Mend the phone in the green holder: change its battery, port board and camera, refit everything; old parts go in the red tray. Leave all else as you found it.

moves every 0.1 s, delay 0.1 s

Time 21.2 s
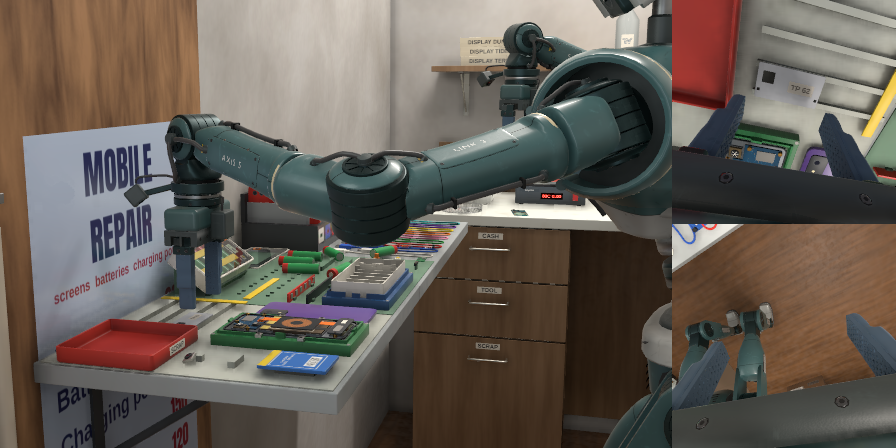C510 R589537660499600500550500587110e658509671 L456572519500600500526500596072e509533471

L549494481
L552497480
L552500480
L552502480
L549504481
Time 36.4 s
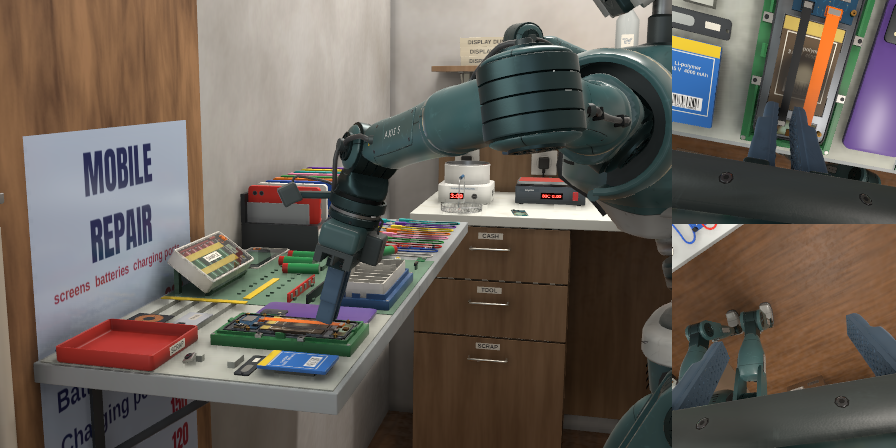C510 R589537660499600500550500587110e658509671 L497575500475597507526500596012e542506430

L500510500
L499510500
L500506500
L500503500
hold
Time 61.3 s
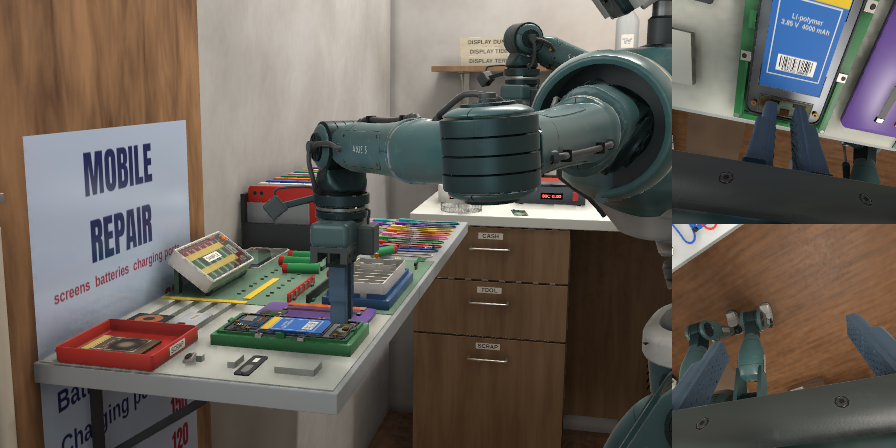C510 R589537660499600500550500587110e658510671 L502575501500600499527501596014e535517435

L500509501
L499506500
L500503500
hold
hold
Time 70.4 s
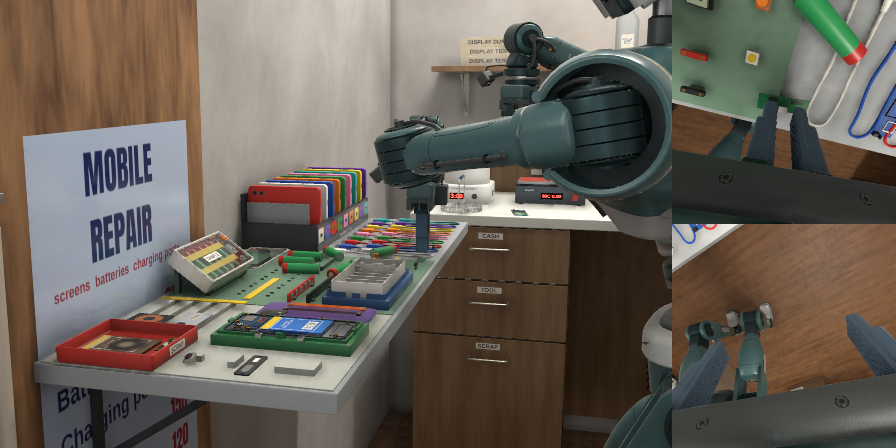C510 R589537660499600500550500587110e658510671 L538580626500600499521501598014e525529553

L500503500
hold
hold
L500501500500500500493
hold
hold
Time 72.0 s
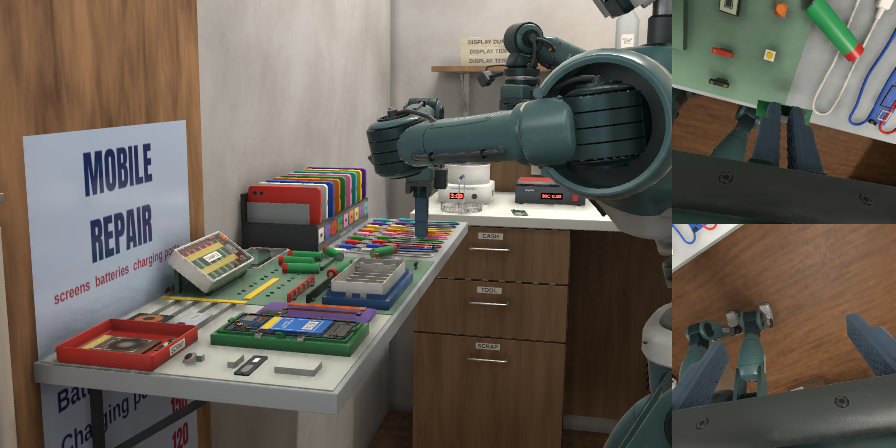C510 R589537660499600500550500587110e658510671 L537570621500600499521501598008e522524550

L483492446
L481495438
L481496436499501499500e472501441
L481498436e476489438
L481498436499501500500e482489436
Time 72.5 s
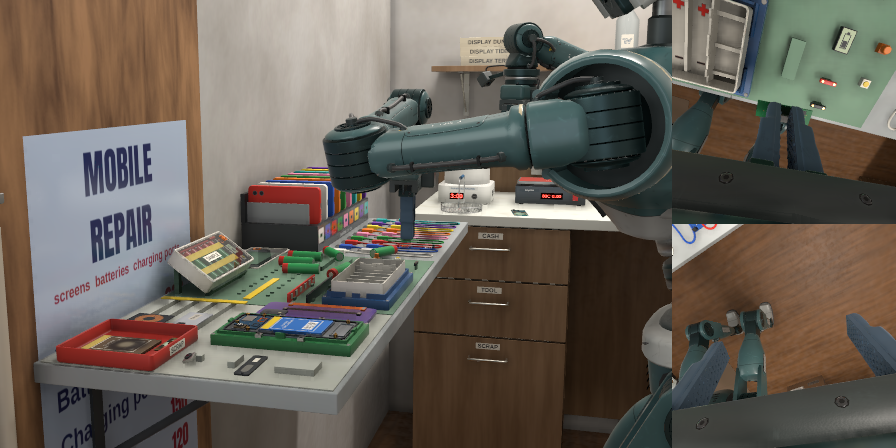C510 R589537660499600500550500587110e658510671 L528567591500600500522500598008e507526525

L480499436499501500500e488494432
L480500436
L480500436499502500500
L481500435
L480501435
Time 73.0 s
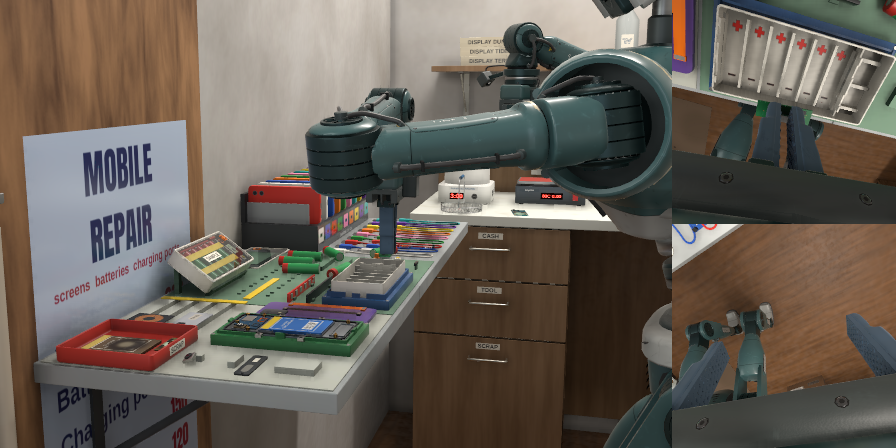C510 R589537660499600500550500587110e658510671 L518566557499600500524501597008e502523489

L480502435500501499500
L480502435
L480502435499501500500
L480503438
L481505440499501500500
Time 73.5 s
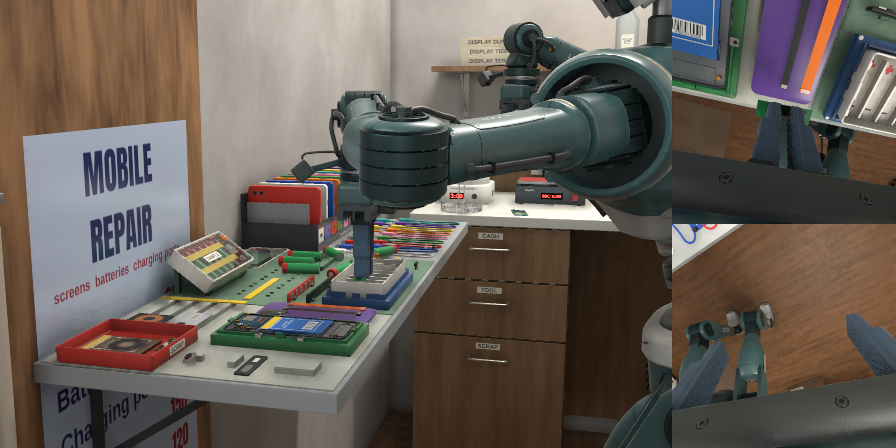C510 R589537660499600500550500587110e658510671 L508567523500600500526500597008e517520453

L484506447
L488508460
L492511475
L496515489
L499514498
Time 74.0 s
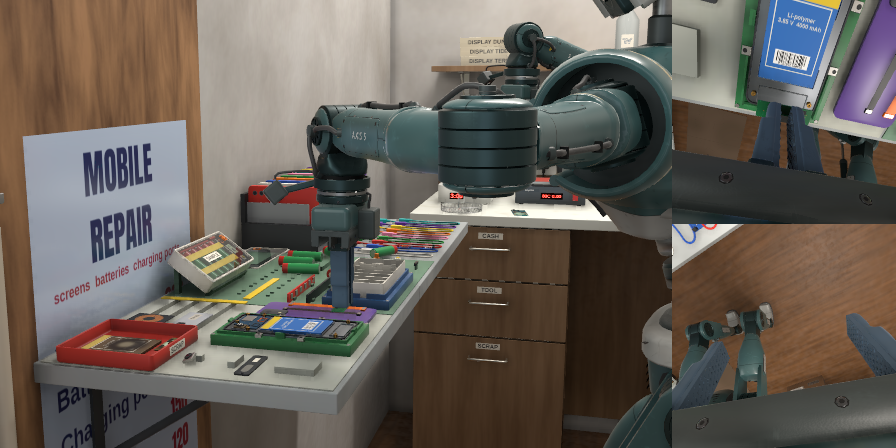C510 R589537660499600500550500587110e658510671 L502572502500600500526500597008e534516435

L500509500
L500505500
hold
hold
hold
L500505501500501501500
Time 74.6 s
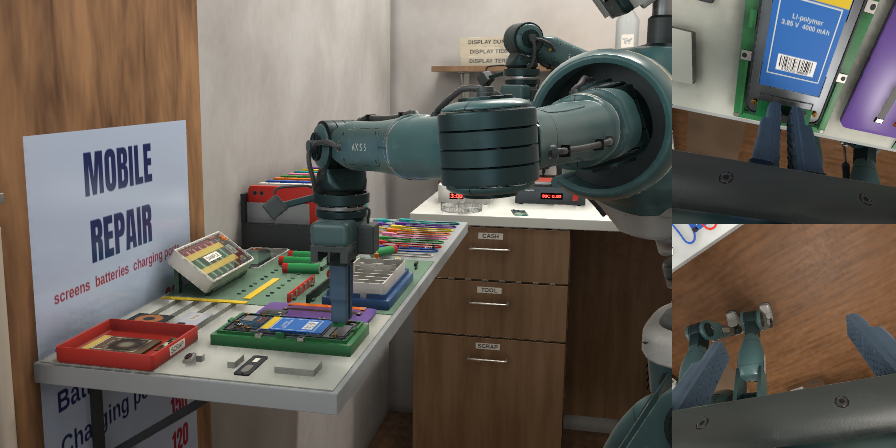C510 R589537660499600500550500587110e658510671 L502575501500600499526501597008e534516435

L500510501
L501510501
L500506500
L500503500
hold
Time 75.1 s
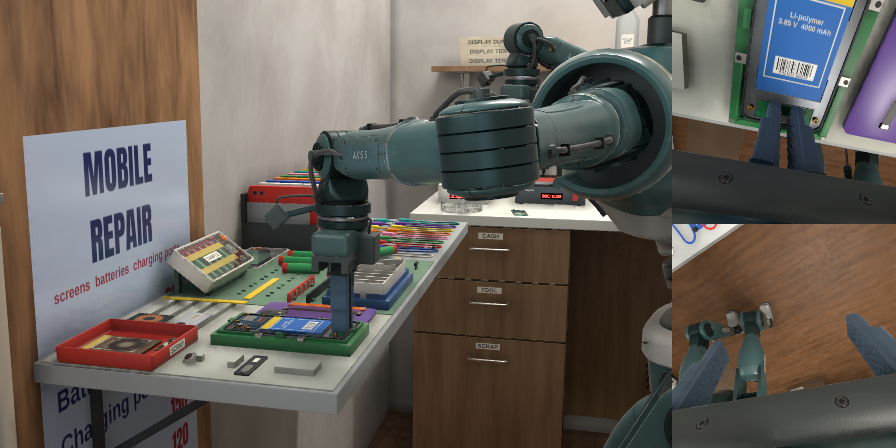C510 R589537660499600500550500587110e658510671 L502578502499600499527501596008e534516435

hold
L500501500500500500506
L500500500
hold
hold
hold
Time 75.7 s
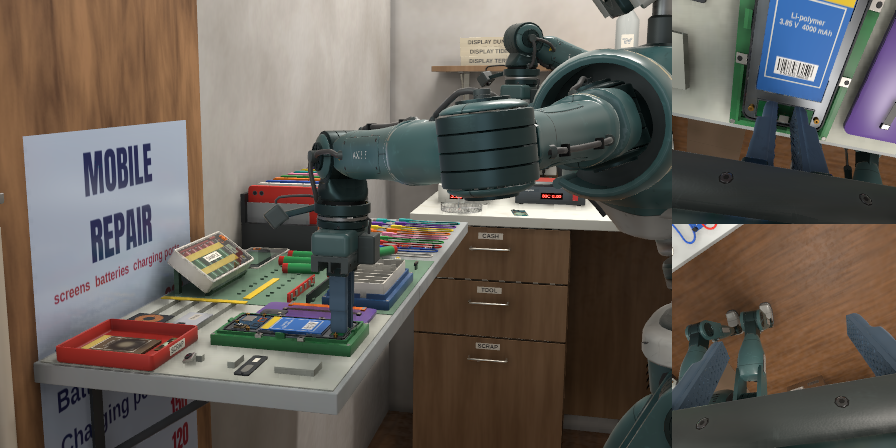C510 R589537660500600500550500587110e658510671 L502578502499600499527501596014e534516435

hold
L500495500
L499490500
L490486501500504500500
L479484502500509500500
L468486504500513499500
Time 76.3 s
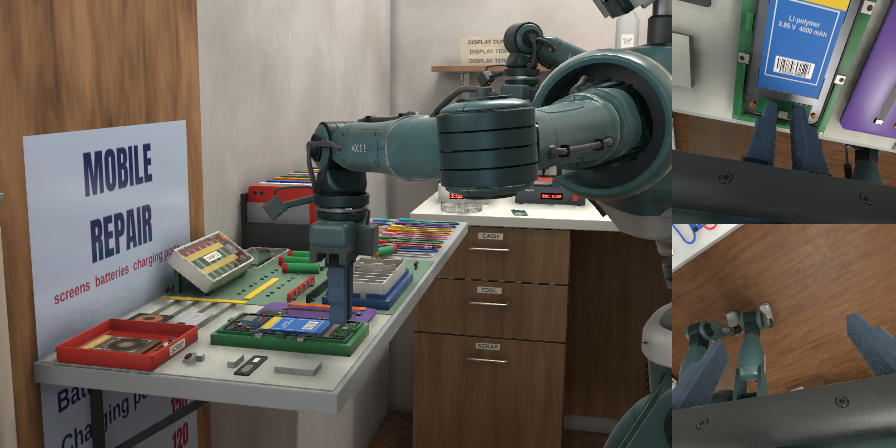C510 R589537660499600500550500587110e658510671 L501575502499600499529501596014e534516435

L460490505500516500500
L457496505500517500500
L458500504499518500500
L461504504499518500500
L465508503500517501500e485503517
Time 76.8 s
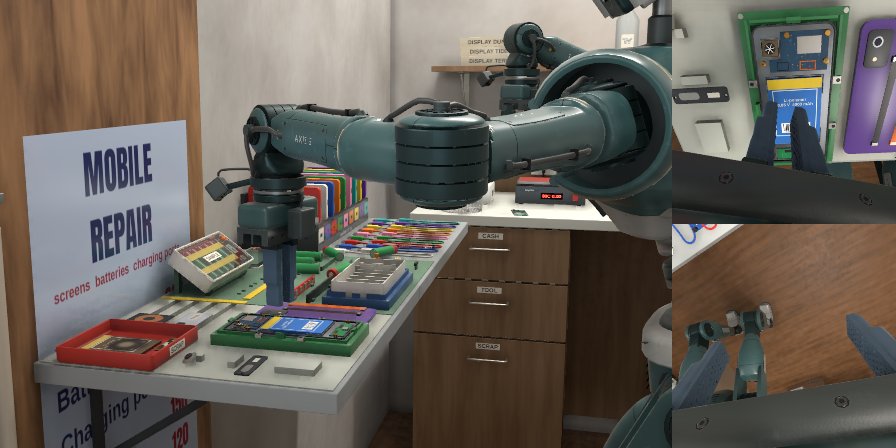C510 R589537660499600500550500587110e658510671 L480570504500600500555500583014e524520444

L476510502500514501500
L487509501500511501500
L494506500500507501500
L498503500
hold
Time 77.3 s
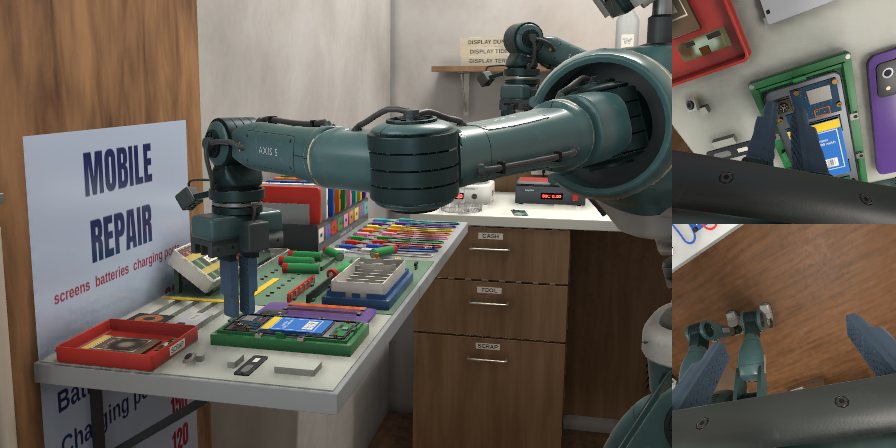C510 R589537660499600500550500587110e658509671 L469574505500600500573500568014e519521450

hold
L501504500
L501509500
L501509499
L500506500
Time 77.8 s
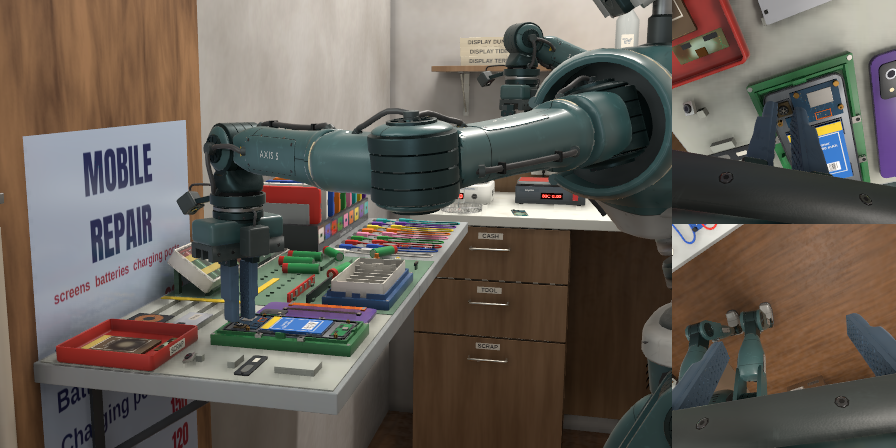C510 R589537660499600500550500587110e658509671 L469576505499600500573501568014e519522450

L500503500
hold
hold
L500501500500500500493
hold
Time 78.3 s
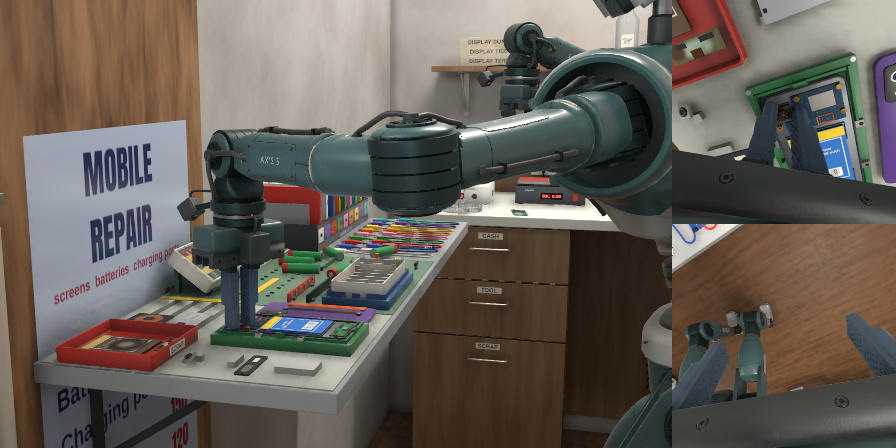C510 R589537660499600500550500587110e658509671 L469578505499600500573501568014e519522450

hold
hold
L500498500
L500493500
L494487495
L484483487
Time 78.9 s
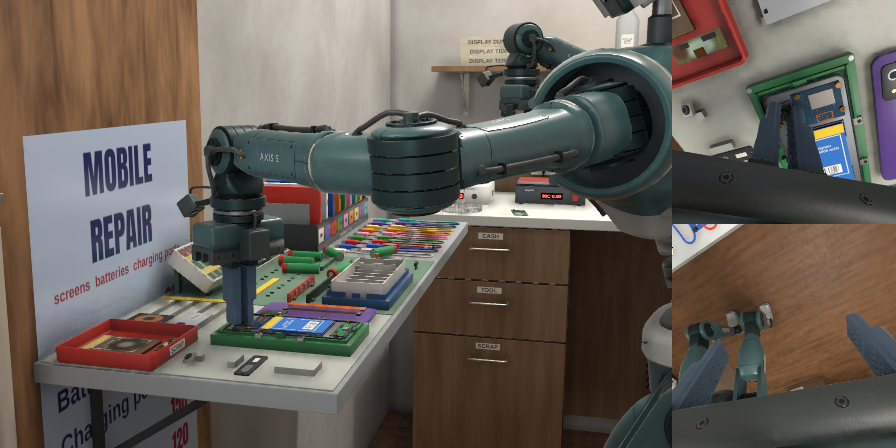C510 R589537660500600500550500587110e658510671 L469576505499600500573501568008e519522450

L471485478
L462491471
L459498469499500499500
L461504470499500500500
L469508477
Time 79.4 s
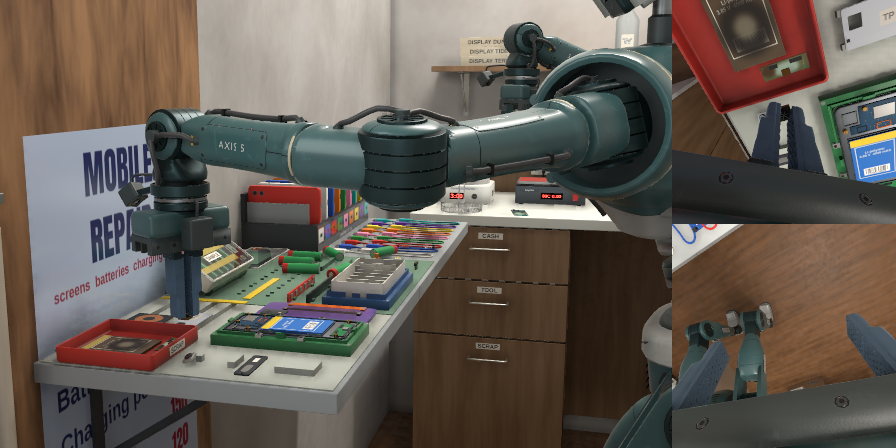C510 R589537660499600500550500587110e658509671 L452571492501600500573500568008e516521453

L480511484
L489509492
L496505497
hold
L500500500
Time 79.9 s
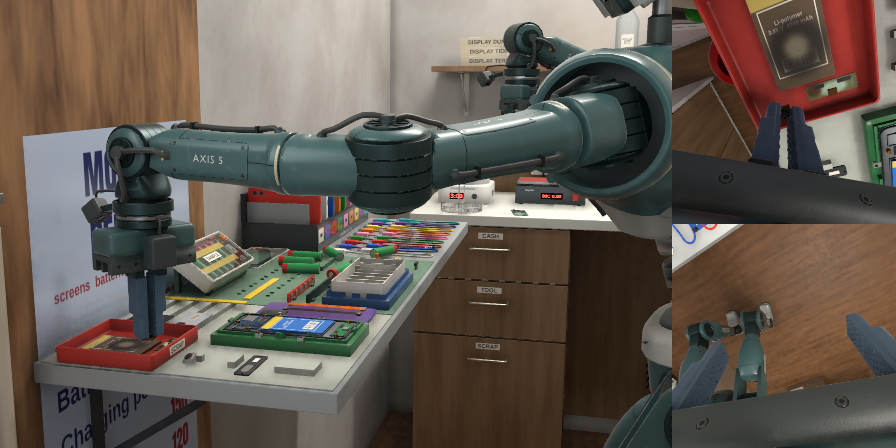C510 R589537660499600500550500587110e658509671 L444575486500600500573500568008e513522458

hold
L500505499
L500514499
L500517498
L500512499
L500505500e499497500
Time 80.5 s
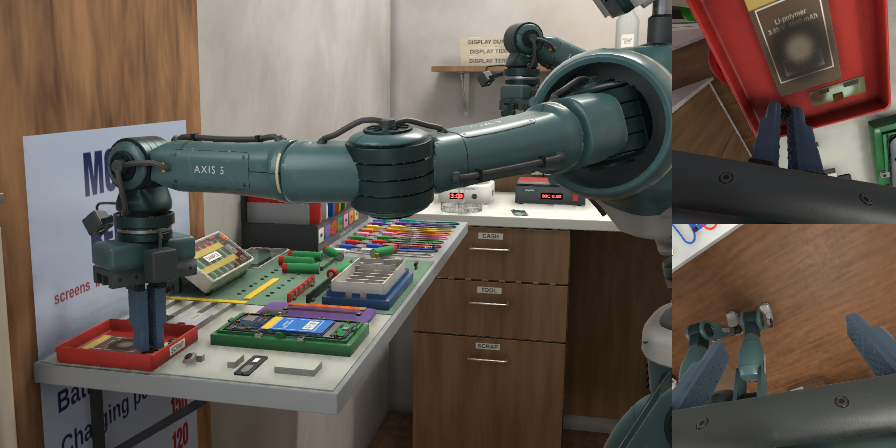C510 R589537660499600500550500587110e658509671 L444579485500600499573501568008e514524458

Le499497500
hold
hold
L500501500
L500502500
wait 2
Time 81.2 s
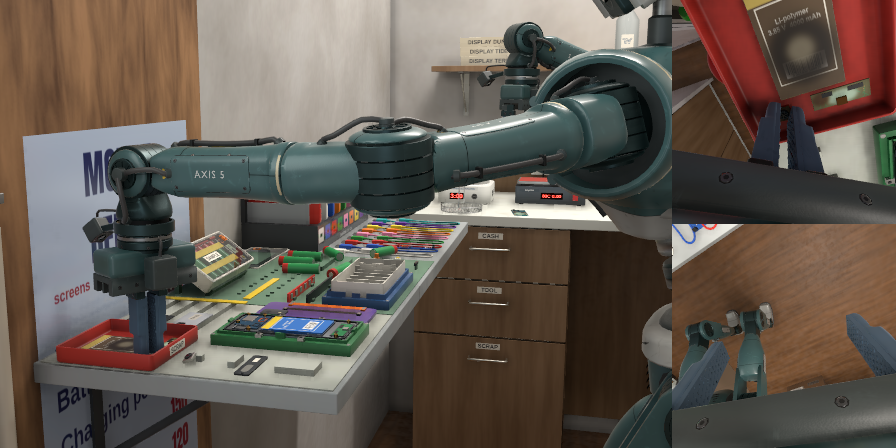C510 R589537660499600500550500587110e658510671 L444581485499600500573501568009e514523457

L500502500500500500506
hold
hold
hold
L500496500
L500485500
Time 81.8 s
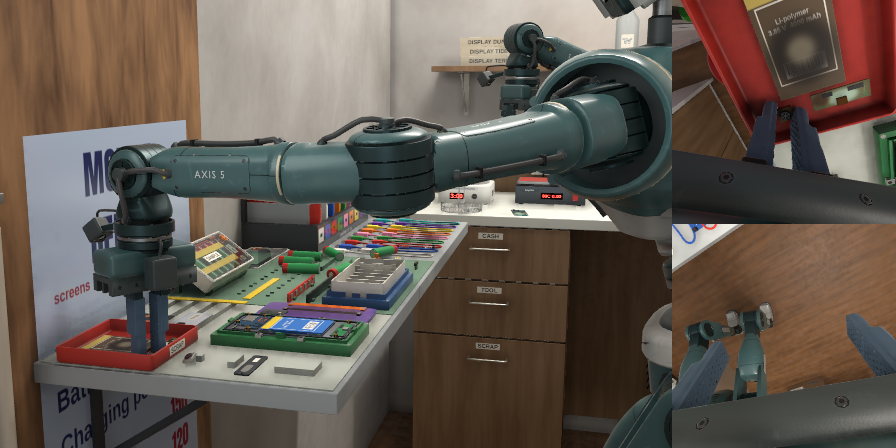C510 R589537660499600500550500587110e658510671 L444581485499600500573501568015e514523457

L501480500500498500506
L505485500500494500500
L508493500500490500500
L511496500500487500500
L512498500500486500500
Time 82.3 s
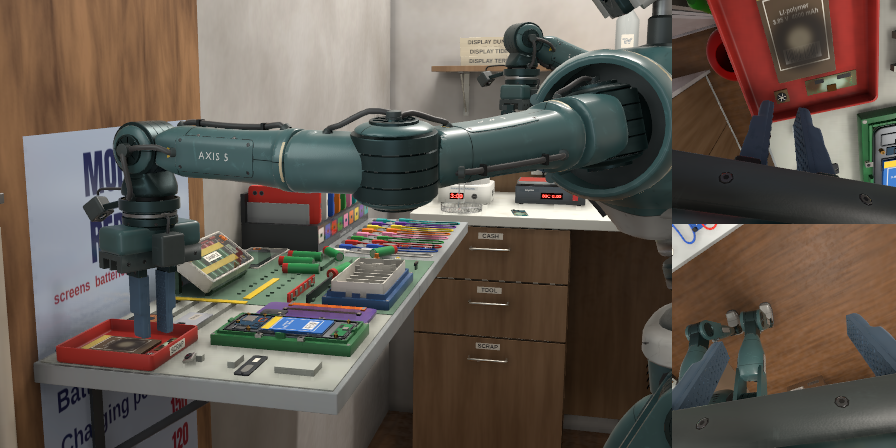C510 R589537660499600500550500587110e658510671 L447574485499600499566501575021e515522455

L513499499500485500500
L513501500500485500500
L512502500501485500500
L509503500501486500500
L505503499500488500500
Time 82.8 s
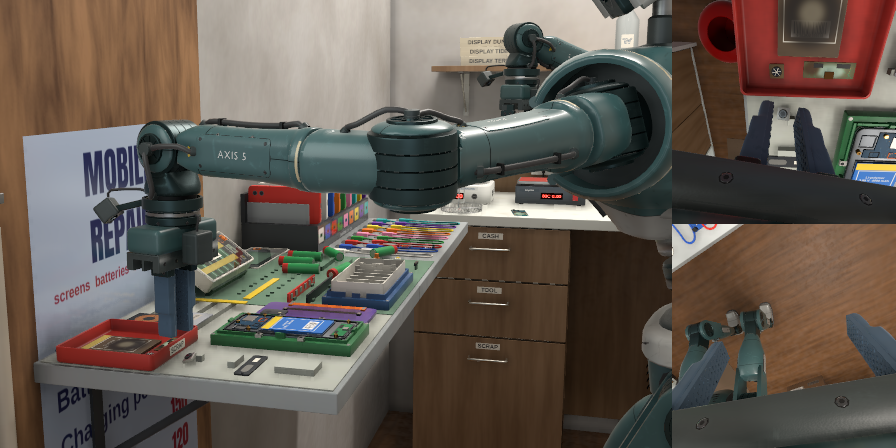C510 R589537660499600500550500587110e658510671 L453574485499600500543501591021e519521450

L502503500500492499500
hold
L500500500500500500500
hold
L500500500
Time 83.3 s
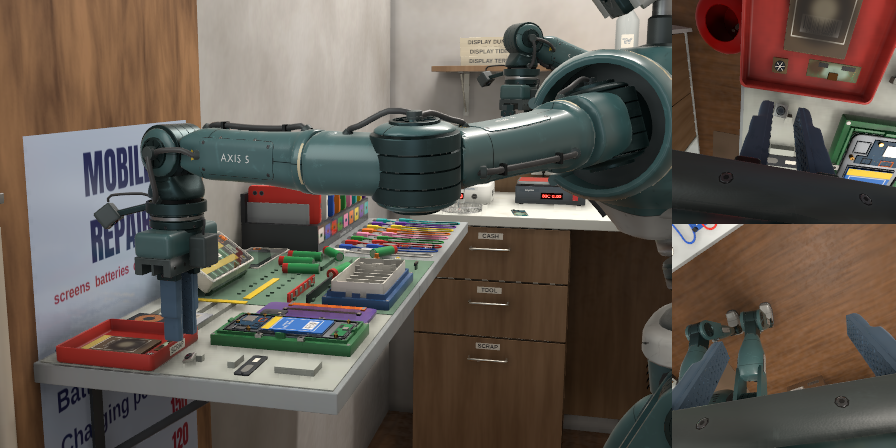C510 R589537660499600500550500587110e658510671 L454575485500600499534501594021e519521449

L501504500
L501510499
L501514499
L501515499500501500500
L501512500
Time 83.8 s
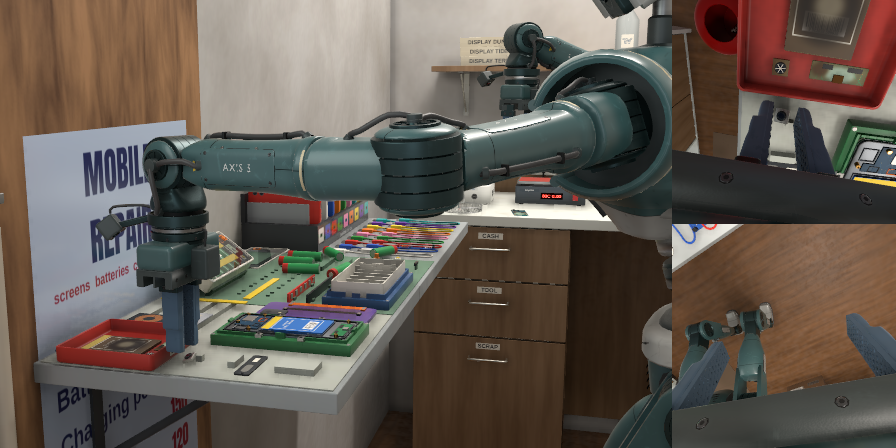C510 R589537660499600500550500587110e658510671 L455579485500600499534501594021e520522449

L501508500
L500505500
hold
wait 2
L500499500500500500489
hold
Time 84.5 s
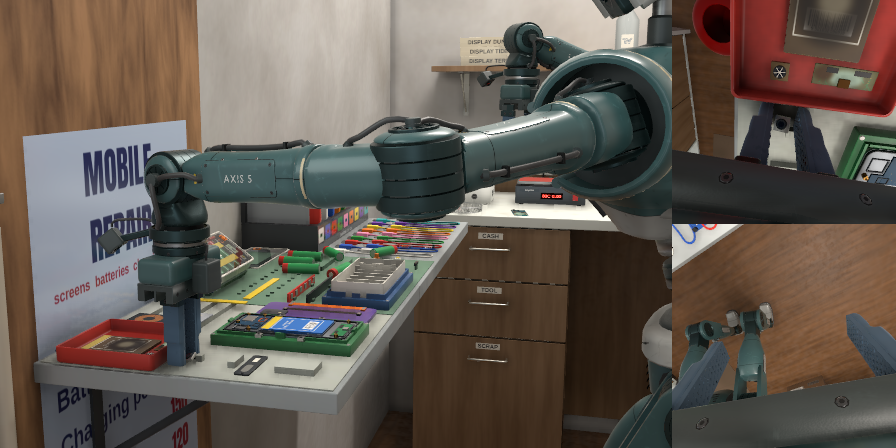C510 R589537660499600500550500587110e658510671 L455582485500600499535501594021e520523449

L500500500
hold
L500497500
L500491500
L503488503
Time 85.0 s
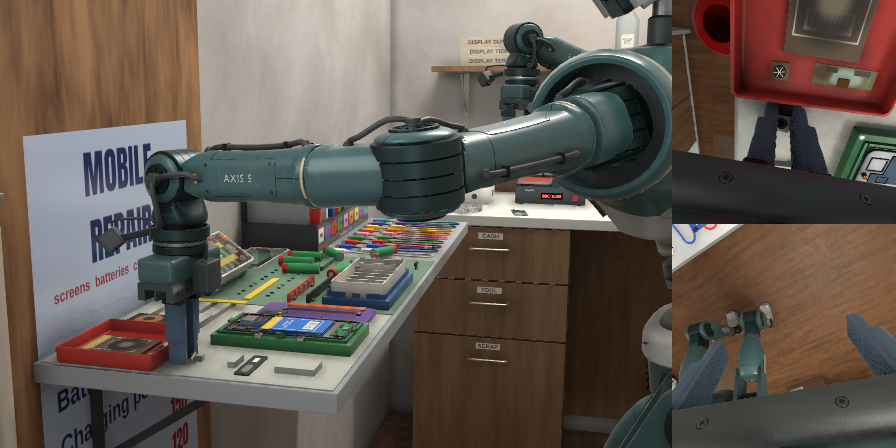C510 R589537660499600500550500587110e658510671 L455582485500600499535501594013e520523449

L509490508
L514494513
L518498516
L517502514
L511505510
